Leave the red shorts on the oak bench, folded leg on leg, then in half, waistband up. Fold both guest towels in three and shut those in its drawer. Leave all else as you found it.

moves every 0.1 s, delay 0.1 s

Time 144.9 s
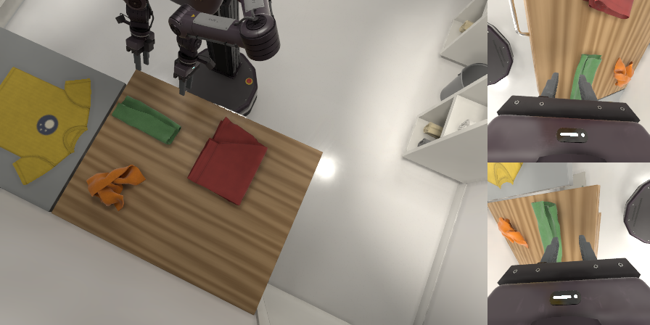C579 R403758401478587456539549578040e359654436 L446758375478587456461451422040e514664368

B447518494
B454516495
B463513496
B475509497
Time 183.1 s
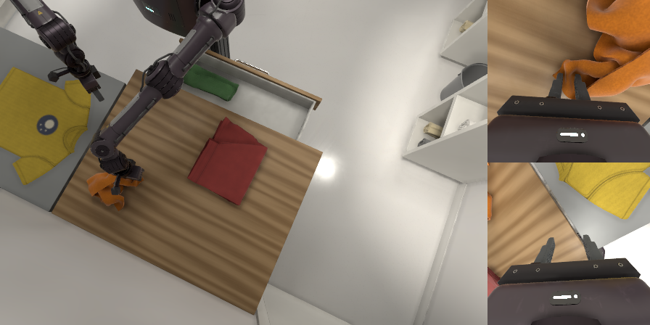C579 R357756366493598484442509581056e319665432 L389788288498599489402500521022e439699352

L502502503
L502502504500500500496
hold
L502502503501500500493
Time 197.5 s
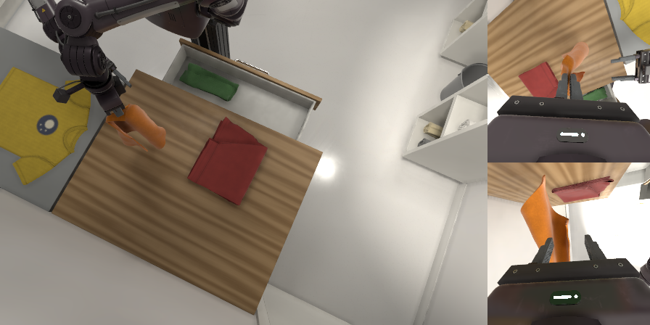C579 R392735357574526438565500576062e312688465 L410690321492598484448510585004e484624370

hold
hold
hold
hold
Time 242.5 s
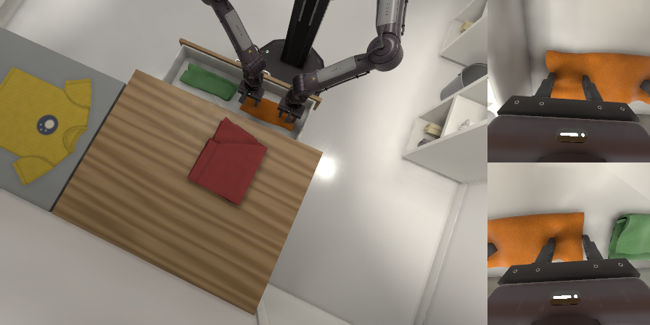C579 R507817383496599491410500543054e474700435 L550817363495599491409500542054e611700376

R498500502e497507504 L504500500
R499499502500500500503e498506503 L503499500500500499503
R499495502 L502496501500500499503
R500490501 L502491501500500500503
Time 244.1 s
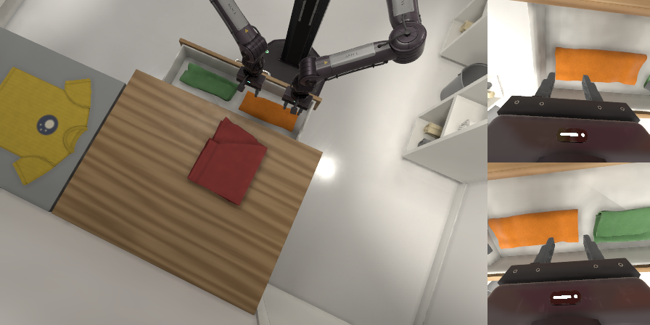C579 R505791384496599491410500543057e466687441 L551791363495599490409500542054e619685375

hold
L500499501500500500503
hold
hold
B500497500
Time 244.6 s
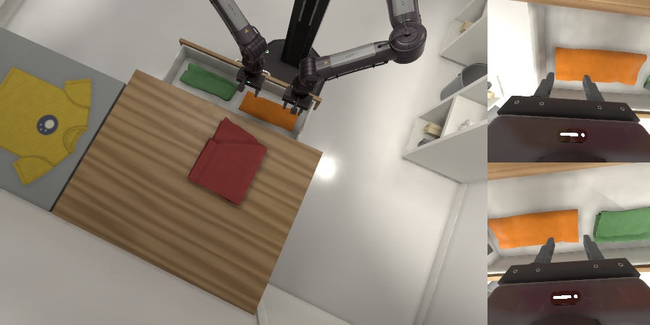C579 R505791384496599491410500543057e466687441 L551791363495599491409500542057e619685375

B500490500
B500480500
B500469499
B500460499
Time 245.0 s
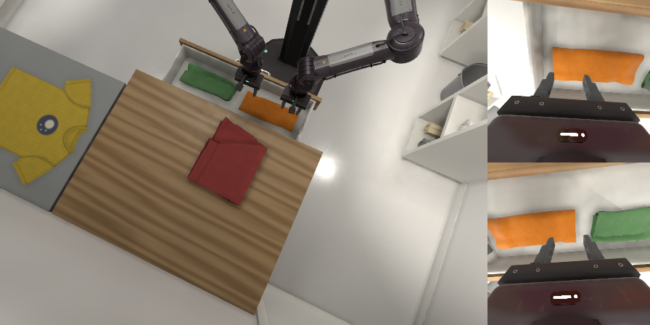C579 R501791386495599491409500543057e458687444 L547791365495599491409499542057e611685378

B500452499
B500445499
B500441499
R501499501 B500439499
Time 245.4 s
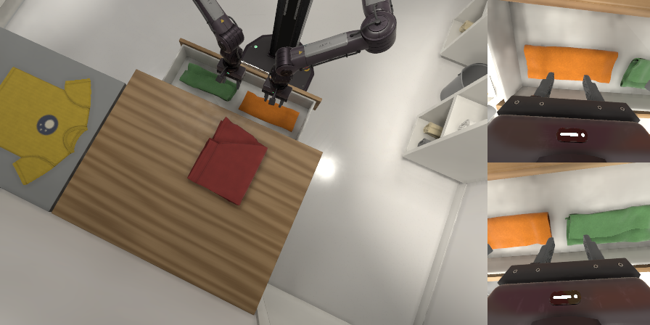C579 R479791396496599491410500543057e437687455 L525791374495599491410500543057e590685388

B499438498
B499438498
B500441499
B500446499
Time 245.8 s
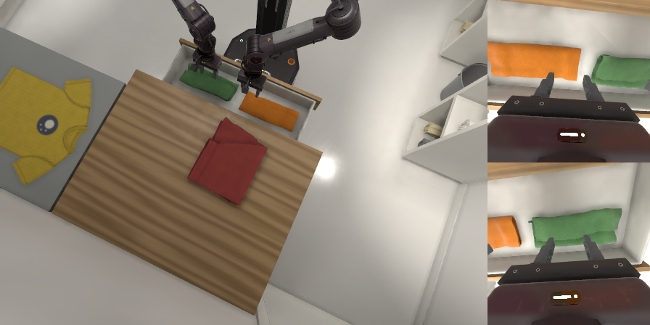C579 R457791407496599491410500543057e418687464 L503791385495599491410500543057e571685397

B500453499
B500461499
B500470499
B500480500
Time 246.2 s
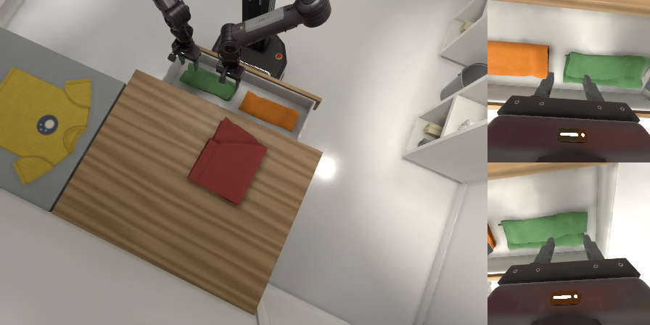C579 R437791416496599491410501544057e399687473 L483791395496599490410500543057e551685406

B500491500
hold
hold
hold
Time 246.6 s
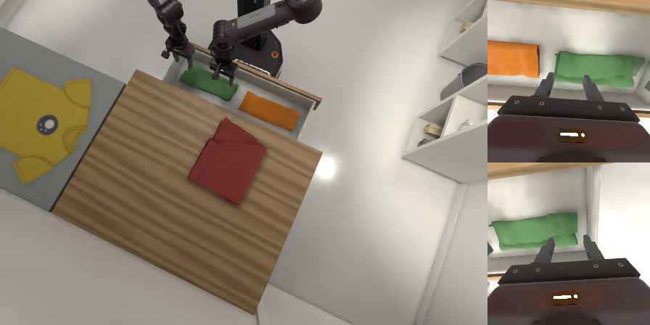C579 R433791419496599491410500544057e394687476 L478791397496599490410500543057e546685408

hold
hold
R503504506503500498497 L503504507503500498497
R508509510506499497500 L508509512506500497500
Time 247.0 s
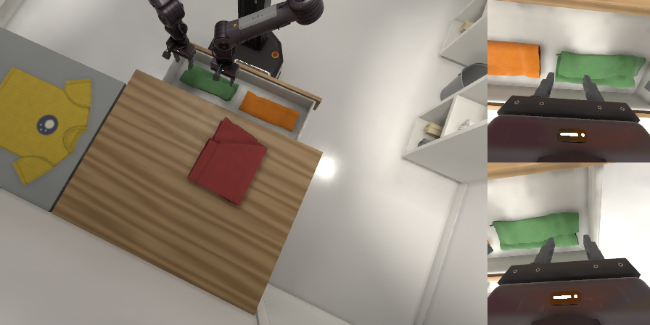C579 R433791419496600491410500544057e394688476 L479791397496600491410500543057e546685408

R511516513509499496500 L512516516509499496500
R512521515511499495500 L513521518511499495500
R511525515509499496497 L511525517509499495496
R509526512507500497500 L509526514507500496500
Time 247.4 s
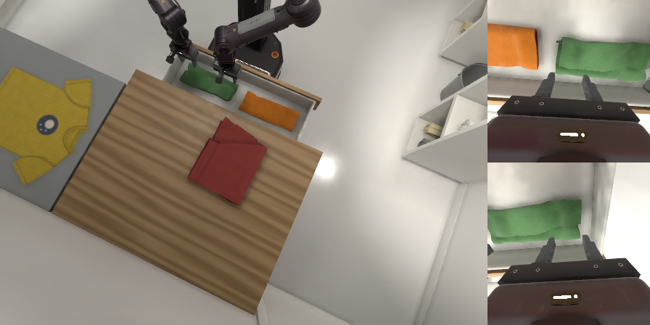C579 R438799424503600505409500542051e398694473 L483799404502600505409500542050e544691408

R507527510505500497500 L507528512505500498500
R505528507503500498500 L506528509504500499500
R503527504 L504526505
R501523502 L501523502
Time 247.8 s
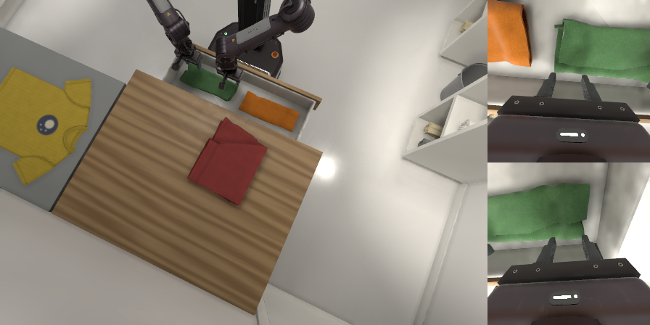C579 R441812428506599513409500542051e403702471 L486812408506599513409500542050e541699409

R500517501 L500517501
R500511501 L500511501
R500506501500500500497 L500505501
R501504502500500500509
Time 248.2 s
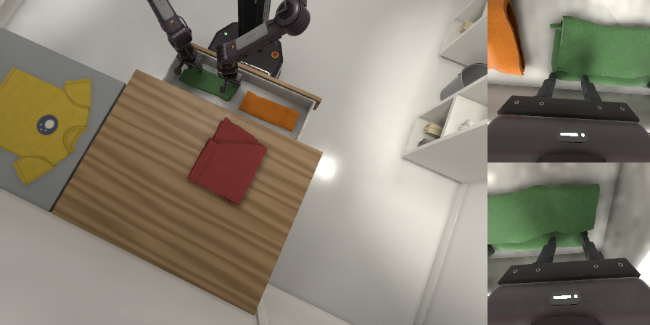C579 R441818428506599513409500542052e405705470 L486818408506599512409500542050e539702409

L500503501
R500504501
hold
hold
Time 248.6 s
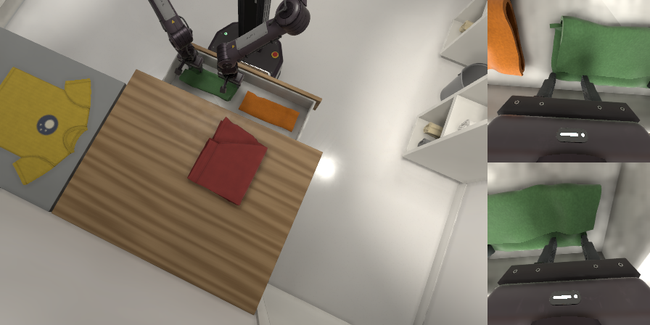C579 R441818428506599513409500542050e405705470 L486818408505599512409500542050e539702410

hold
hold
R499504502499500500495 L500502501500500499495
hold
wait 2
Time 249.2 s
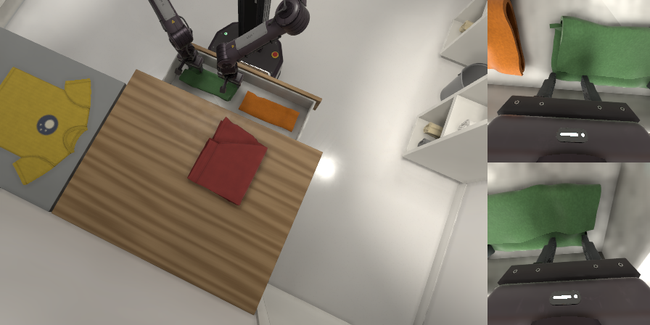C579 R441818428505599513409500542045e405705470 L486818408506599512409500542050e539702410

hold
hold
R500503501500500500495 L501502501500500500495
R501503501 L500502502
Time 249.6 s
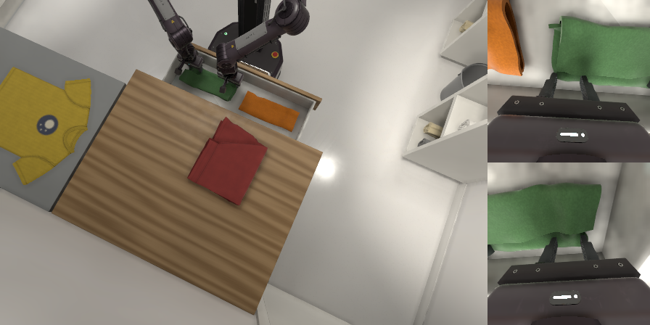C579 R441818428506599512409500542045e405706470 L486818408506599513410500543045e539702410

R501503501500500500494 L500502502500500499494
R502503501 L499502502
R502503501501500500495 L499503502500499499495
hold
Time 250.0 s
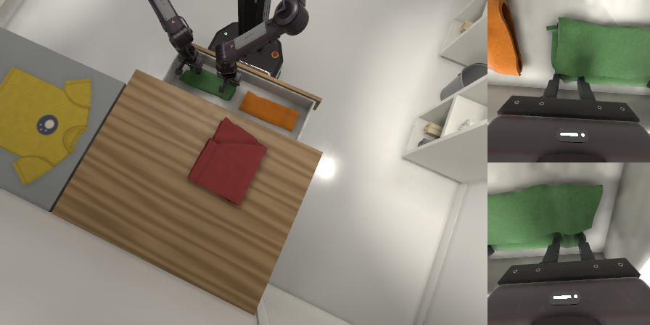C579 R442818427506599512409500542031e406706470 L485818408506599513410500543031e538703410

R502503501500501500494 L500502502500500500495
R503503500 L499502502
R503503501500500500494 L499502502500500499494
R503503501 L499502502
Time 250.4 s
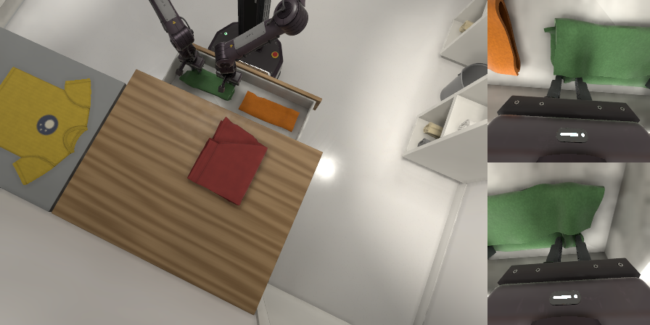C579 R442818427506599513410500543026e406706469 L485818409506599513409500542026e538703410

R502503501500500500494 L499503502500500500494
R503503500 L498503502
R503503501500500500492 L499502502500500500492
R503503500500500499492 L498502503500500500492
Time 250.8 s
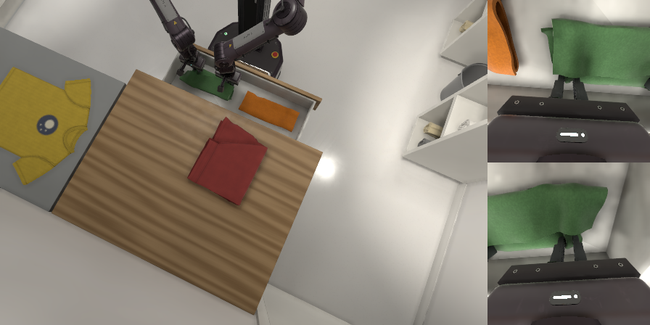C579 R443818426506599513409500542016e407706469 L484818409506599512409500542017e537703410

R503503500500500499495 L498503503500500499494
R504503500500500500495 L498503503500500499494
R504503501 L499503503500500500495
hold
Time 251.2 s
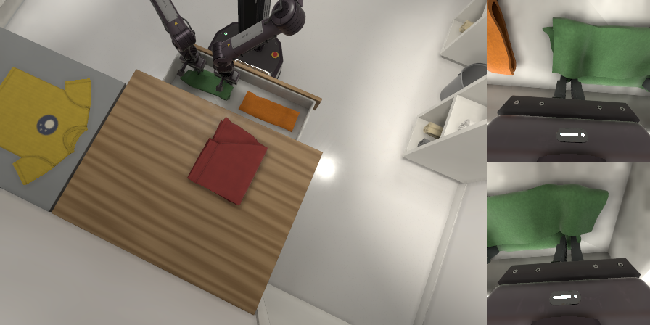C579 R444818426506599513410500543008e408706468 L482818409506599512409501542008e536703410

hold
hold
R501495499 L500495500
R499485497499500500500 L499486497500500500500e498489498
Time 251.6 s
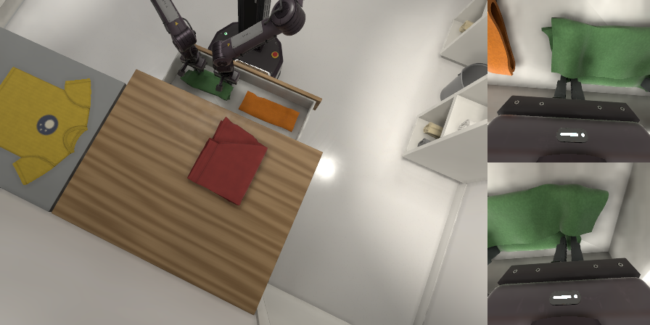C579 R444818426505599513410500543008e408706468 L482818409506599512409500542008e536703410

R496474494498500500500 L497474493499500500500
R494465492498500501500e493477500 L495464491498500501500
R494461491498500501500e496476497 L494461489498500501500
R495461491498500501500e496476499 L495462489498499501500
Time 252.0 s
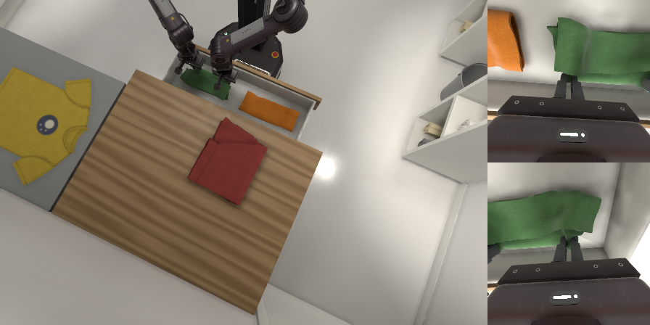C579 R443808423505599510410500543008e405700469 L481808406505599510410500543008e537696409

R496462492498500501500e496479500 L495462490497499501500
R496462494497500502500 L496462492497500501500
R498462498 L498462496498500501500
R499462501498500501500 L500461500498500501500
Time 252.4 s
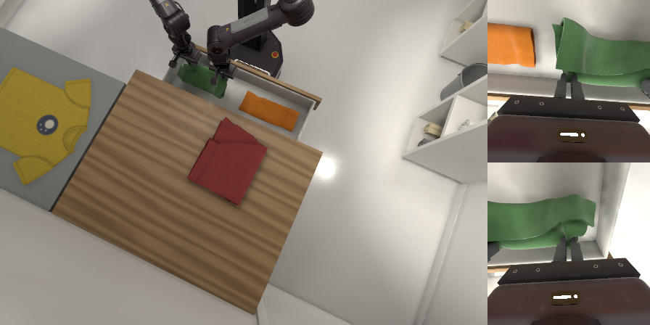C579 R441791419504600506410500543008e401689470 L478791401503600506409500542008e540686408

R501461503497500501500e496472505 L501461503497500501500
R502461504497500502500e497468506 L501461504497500501500
R502460505498500502500e499470506 L502461506497500501500e508474504
R502461506498500501500e501469507 L503461506498500501500e506470506
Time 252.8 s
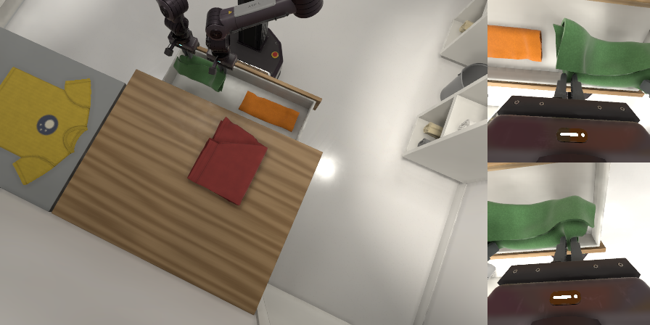C579 R441774419501600502410500543008e398677473 L478774402501600502409500542008e546677409

R502461507e502468509 L503461507e506472507
R503462508e504468509 L503461508499500500500e505472509
R504462509e504472510 L503462509e504471510
R504462510e504472511 L504462510e504470512
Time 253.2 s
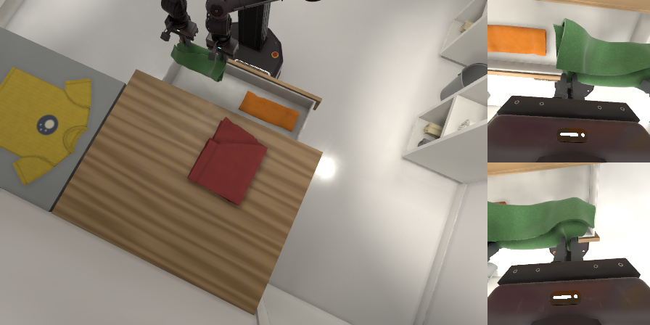C579 R442757422501600500410501543008e399663478 L480757404500600500410500543008e550664412

R504462511e506471513 L505462511e505471514
R505463512e507470514 L505463512e505471515
R506467513e507474514 L505467512e505475515
R505472511e506481512 L505472511e504477516
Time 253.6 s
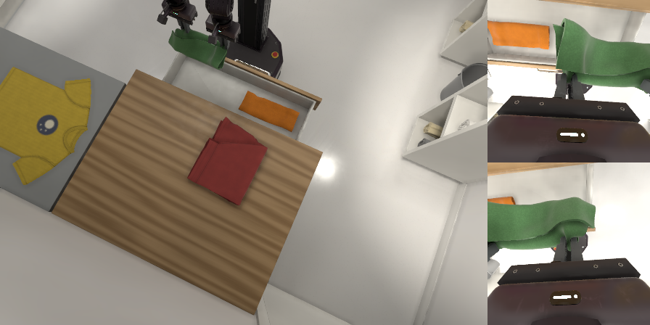C579 R444738427501600500410501543008e401647486 L482738409500600499410500543008e554648420

R503479508e504487509 L504479509e503483512
R502485506e504490506 L502485506e502491506
R501493504e503494503 L501493503e500497502
hold
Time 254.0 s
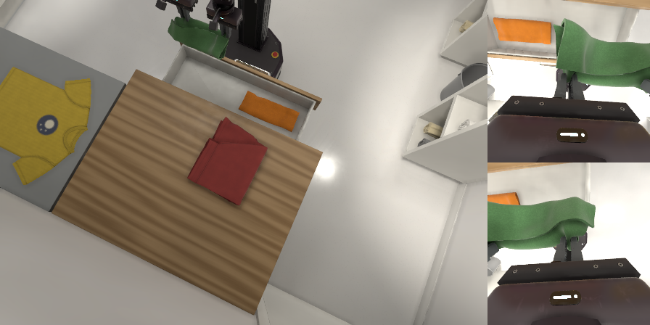C579 R446730430501600500410501543008e402643489 L483730412500600499410501543008e555643424

R500499501
R500499501
L500499502
hold
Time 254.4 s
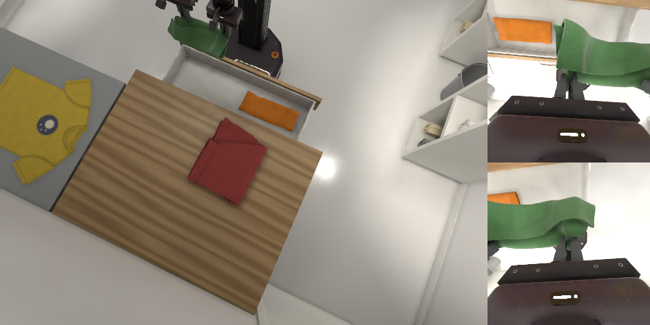C579 R446730430501600501410500543008e402642490 L483730412500600500410501543008e555642424

hold
L501499501
hold
hold
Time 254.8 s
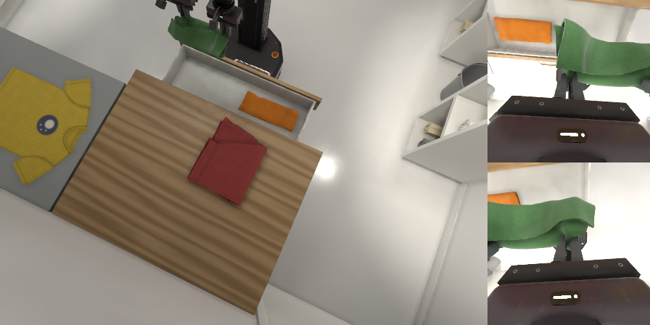C579 R446730430501600500410500543008e402642490 L484730412500600500410501543008e556642424

hold
R502499505502500499500 L502499506503499499500
R505499510506500497500 L504499511507499497500
R507500516511500495500e506499495 L506500516511500495500e491497501
R508500519514500494500e510496495 L508500519514500494500e488493504
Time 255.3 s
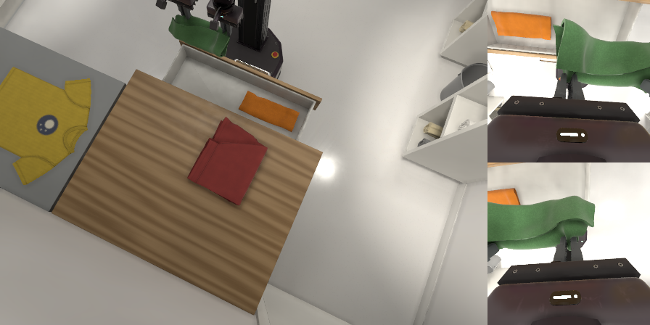C579 R447730432503600505410501543008e402642489 L484730415502600505409500542008e555643424

R509499521514499494500e508499494 L509499521515500493500
R510499521515499493500e506503492 L510499521515500493500
R509499521515500493500e506505490 L510499521515500493500e487499500
R509499521515500493500e508502491 L509499521515500493500e485495503
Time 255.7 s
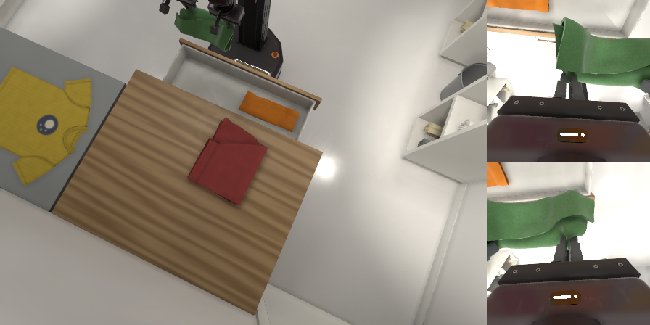C579 R451730441514595529409500542008e406642486 L489730424514595529409500542008e550641425

R509499521515500493500e510499492 L509499521515500493500e484498501
R509499521515500493500e510501491 L509499521515500493500e485502498
R509499521515500493500 L509499520515499493500e484503497
R509499520515500493500 L509499520515499493500e482500500
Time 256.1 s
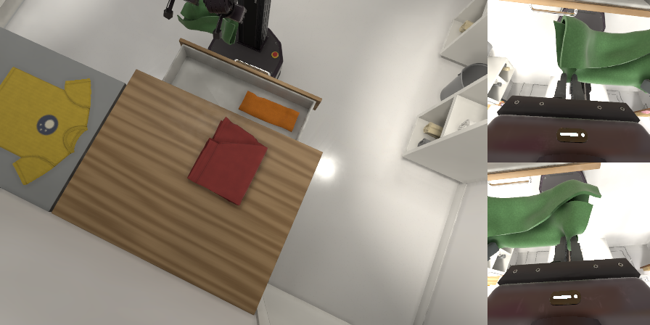C579 R454730449522586547409500542008e408642484 L492730432522585547409500543008e545640425

R509499520515500493500 L509498520515500493500e480498503
R509499520515500494500 L509498520515500494500e480500503
R509498520515500493500 L508499520515500494500e479503501
R509498520515500493500 L509499520514500493500e477505500
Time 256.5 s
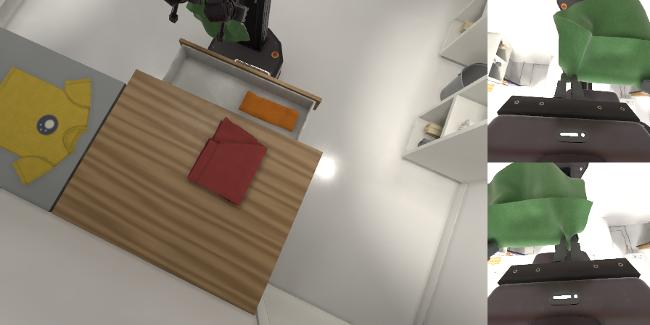C579 R459729458531568567409500542008e411646479 L497729441531568567409500542008e537641425

R508499518513500494500 L508499518513500494500
R507500515511500495500 L507499515512500495500
R505499512509500496500 L505499512509500496500
R504499509506500497500 L503499509506500497500
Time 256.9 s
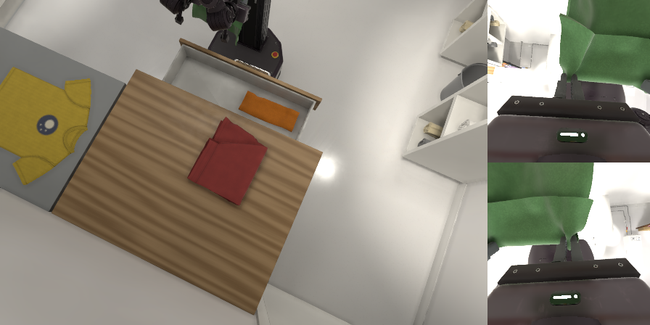C579 R462729465537551578409500543008e413649476 L500729447537551578409500542008e530642425

R502500506503500499500
L501499503
hold
hold
